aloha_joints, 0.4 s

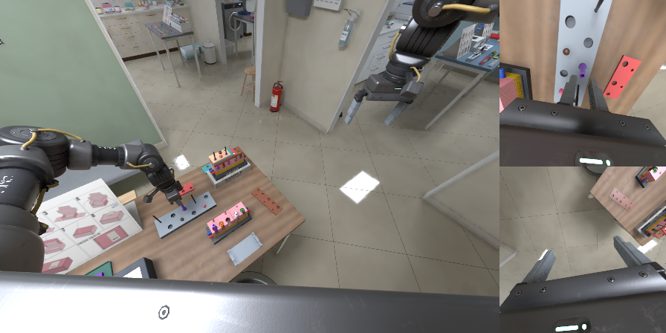R joints 126 34 -121 87 -84 30 136, 561 -337 1315, 0 0 -100, 0 100 0, 110. L joints 80 42 -122 94 -52 -10 88, 470 350 914, 0 0 -100, 80 60 0, 24. Torso joints 930. Base. Camera 126 3 1620, 62 3 -78, 4 -100 0
[1.392, 0.737, -2.127, 1.637, -0.905, -0.170, 1.527, 0.22, 2.205, 0.593, -2.104, 1.512, -1.461, 0.522, 2.378, 1.00, 0.930, 0.000, 0.000, 0.000]

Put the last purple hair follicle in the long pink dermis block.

[1.379, 0.731, -2.127, 1.625, -0.896, -0.176, 1.523, 0.22, 2.205, 0.592, -2.104, 1.511, -1.461, 0.522, 2.378, 1.00, 0.930, 0.000, 0.000, 0.000]
